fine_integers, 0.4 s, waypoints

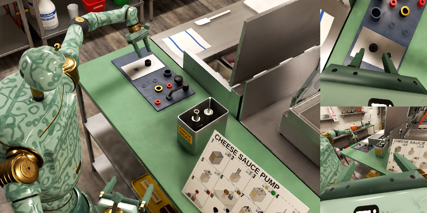R 436 -249 351, 17 97 -19, 98 -16 11, 110. L 289 715 78, 38 -28 -88, -58 -81 0, 52. Base. Camera 641 -960 1450, -11 69 -72, 99 15 -1
43587,-24881,35109,-14403,-13436,-13000,11000,28886,71498,7805,27685,-8841,6967,5204,0,0,0

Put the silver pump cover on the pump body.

43616,-24872,35099,-14403,-13438,-13001,11000,30607,70249,3141,27629,-8955,6948,5204,-7,-6,-1
